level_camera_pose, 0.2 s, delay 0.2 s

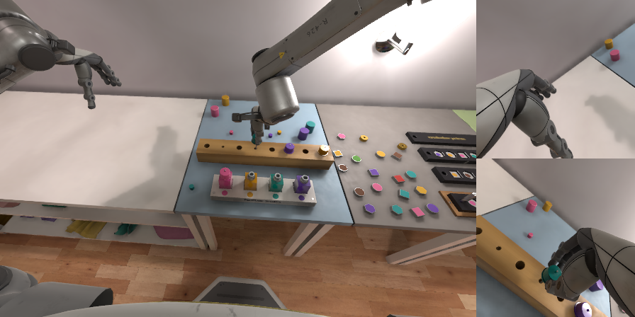R 63 430 450, 0 100 0, -3 0 100, 22, tips 15 30 134, 25 68 135, 7 68 135, -11 44 64. L -395 304 507, 0 100 0, -7 0 -100, 104, tips 9 10 133, 25 -112 135, 6 -113 135, -11 -113 131. Base. Camera 539, 0 77 64, 100 0 0
R516607362500600500497500600022t500500500i500500500m500500500r500500500 L401576377500600500493500400104t500500500i500500500m500500500r500500500 B500500500

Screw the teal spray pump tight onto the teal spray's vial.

R521596348500600500462500592007t502520494i498490497m500490496r500501497
